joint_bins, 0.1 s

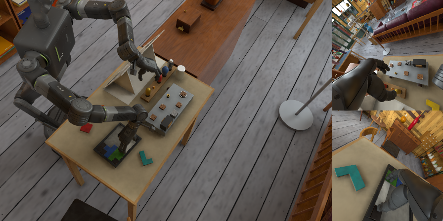R joints 92 29 -119 67 -97 96 -26, 524 -334 33, 3 -2 -100, -43 -90 0, 78, tips 15 1 126, 24 94 126, 6 94 126, -10 43 56, -22 42 51. L joints 109 -3 -89 65 69 -96 86, 554 -70 312, 0 0 -100, -94 -35 0, 61, tips 15 -9 124, 24 -85 125, 6 -85 126, -10 -41 66, -21 -39 59. Torso joints 324. Base. Camera 708 -929 1495, -2 51 -86, 97 22 10

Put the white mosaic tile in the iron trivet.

128 126 131 123 134 134 134 209 128 127 128 128 128 128 128 128 128 128 127 133 128 127 131 128 128 128 128 128 128 128 163 128 128 128 128 128 128 128 128 128 128 128 128 128 128 128 128 128 128 128
